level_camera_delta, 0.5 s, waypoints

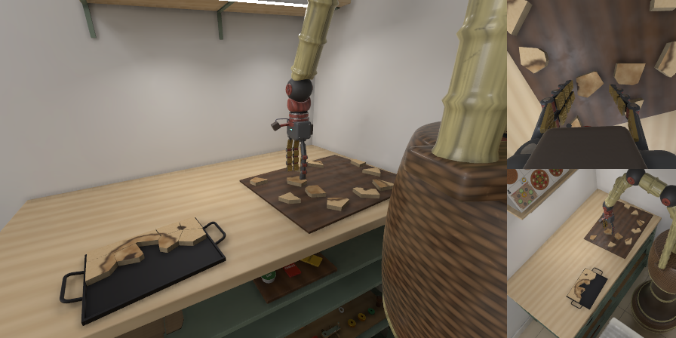R 143 323 801, 0 100 0, 24 0 -97, 77. Base. Camera 385, -2 36 93, 100 5 0

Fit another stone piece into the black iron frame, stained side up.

R502507503501500500500 B500500500
